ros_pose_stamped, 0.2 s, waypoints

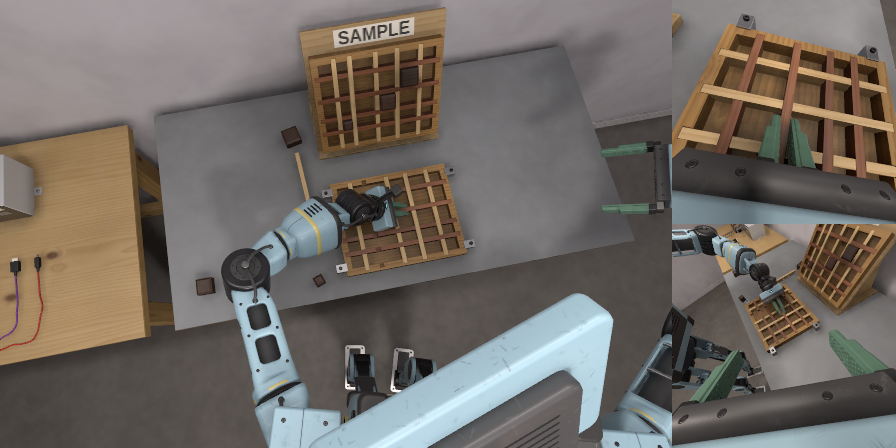R 531 -314 349, 5 82 -58, 100 -9 -3, 110. L 529 47 28, 20 -68 -71, -97 -26 -2, 11. Base. Camera 231 212 1113, 22 2 -98, 7 -100 0
right_pose: {position: {x: 0.5313, y: -0.3138, z: 0.3494}, orientation: {x: -0.660, y: -0.594, z: -0.329, w: 0.321}}
right_gripper: {position: 0.1100}
left_pose: {position: {x: 0.5293, y: 0.0468, z: 0.0275}, orientation: {x: 0.730, y: -0.566, z: 0.311, w: 0.225}}
left_gripper: {position: 0.0109}
base: {forward: 0.0000, left: 0.0000, turn_left: 0.000}

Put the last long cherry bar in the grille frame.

right_pose: {position: {x: 0.5310, y: -0.3137, z: 0.3498}, orientation: {x: -0.660, y: -0.594, z: -0.330, w: 0.321}}
left_pose: {position: {x: 0.5294, y: 0.0469, z: 0.0259}, orientation: {x: 0.732, y: -0.563, z: 0.307, w: 0.230}}
left_gripper: {position: 0.0000}
base: {forward: 0.0001, left: 0.0000, turn_left: 0.000}
